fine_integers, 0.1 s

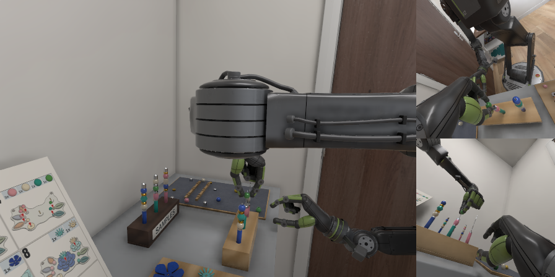R 415 157 59, 69 68 -26, 31 5 95, 15, tips 15 26 125, 15 68 125, 7 43 74, -10 40 66, -22 39 60. L 419 269 144, -1 0 -100, 51 86 0, 3, tips 16 -34 124, 16 -60 126, 7 -44 67, -10 -41 60, -21 -41 54. Base. Camera -19 677 404, 82 -54 -21, -54 -84 3
41516,15709,5858,10457,19836,16351,1479,1464,2576,12467,1524,6775,12549,663,4336,7401,-995,3981,6592,-2151,3929,5963,41854,26907,14353,-8237,-30231,-7,304,1573,-3385,12410,1585,-5995,12558,670,-4383,6703,-963,-4091,5959,-2118,-4075,5396,0,0,0

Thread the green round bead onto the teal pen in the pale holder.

41524,15700,5853,10459,19839,16348,1462,1467,2568,12468,1514,6846,12603,659,4331,7404,-1001,3980,6599,-2128,3931,5970,41860,26907,14362,-8237,-30237,-5,597,1572,-3085,12410,1585,-6296,12558,661,-4373,6734,-971,-4103,5924,-2055,-4038,5431,-4,-23,3
